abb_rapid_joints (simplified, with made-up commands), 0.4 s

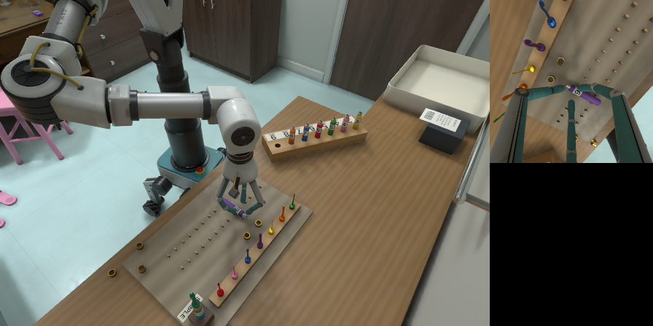R joints 54 66 -72 108 71 -79 -127, 506 -394 52, 0 0 -100, -98 21 0, 31, tips 0 -22 199, 19 11 200, -19 11 200. Torso joints 396. Base. Camera 724 -790 724, -31 60 -74, 89 45 -1
MoveAbsJ [54.0,66.3,-71.7,107.6,71.2,-79.2,-127.2], v10, fine, tool0;
g_MoveTo 31.0;
Set_thumb [0.0,-21.8,198.9];
Set_index [19.1,10.8,199.8];
Set_middle [-18.9,11.1,199.6];
Set_torso [395.6];
Set_base [0.0,0.0,0.0];

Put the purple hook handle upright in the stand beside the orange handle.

MoveAbsJ [53.2,65.8,-72.1,106.6,70.3,-78.2,-127.4], v10, fine, tool0;
g_MoveTo 31.6;
Set_index [19.2,10.8,199.7];
Set_middle [-19.0,11.0,199.5];
Set_base [-0.1,0.0,0.0];
